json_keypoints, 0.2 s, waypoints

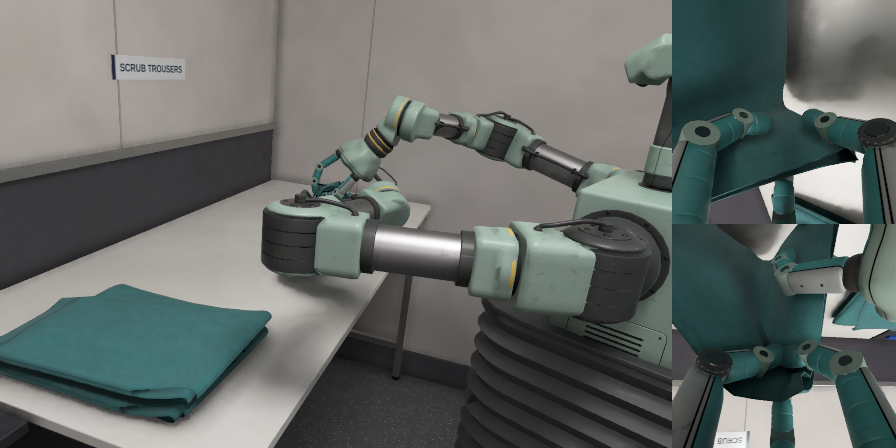R 619 85 1035, 58 34 -74, -12 93 34, 0, tips 0 -7 142, 4 1 140, -12 5 144. L 598 96 919, 77 -17 -61, -63 -37 -68, 27, tips 0 26 145, 17 -10 144, -17 -10 144. Base. Camera -71 840 1299, 62 -73 -31, -74 -67 8
{"right": {"points": [548.9, 44.3, 1123.6, 619.7, 75.6, 1031.4, 617.3, 94.5, 1038.2], "thumb": [0.0, -7.1, 141.9], "index": [3.9, 1.4, 139.9], "middle": [-12.2, 4.6, 144.1]}, "left": {"points": [506.1, 117.2, 992.4, 583.7, 87.6, 902.6, 613.3, 105.1, 934.8], "thumb": [0.0, 25.5, 144.7], "index": [16.9, -9.8, 143.5], "middle": [-17.0, -9.9, 143.5]}, "base": [0.0, 0.0, 0.000]}

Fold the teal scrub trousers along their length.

{"right": {"points": [549.1, 44.9, 1123.4, 621.5, 63.9, 1026.8, 616.0, 107.3, 1042.4], "thumb": [0.0, 13.8, 127.5], "index": [-21.9, -12.6, 116.7], "middle": [21.0, -12.2, 115.5]}, "left": {"points": [505.5, 119.1, 993.2, 586.8, 91.4, 907.5, 608.9, 104.1, 931.5], "thumb": [0.0, 18.0, 143.3], "index": [10.2, -6.0, 142.0], "middle": [-10.3, -5.7, 142.0]}, "base": [-0.2, 0.5, 0.000]}
